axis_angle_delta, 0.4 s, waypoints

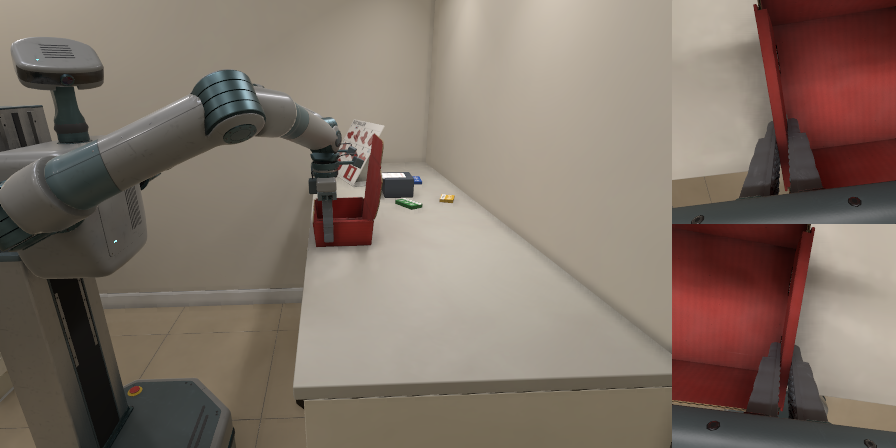R 619 57 890, 2 0 -100, 2 -100 1, 9. L 618 282 886, 2 1 -100, 1 -100 -1, 9. Base. Camera 623 -914 1274, 2 94 -34, 100 -2 -2

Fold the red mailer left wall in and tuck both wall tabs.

right position: 0.4 0.2 -1.7; rotation: 0.54 -0.01 0.84 0.5; gripper: 0.4
left position: 0.3 0.0 -1.5; rotation: -0.21 0.94 -0.27 0.6; gripper: 0.6
base: 0.0 0.0 0.0
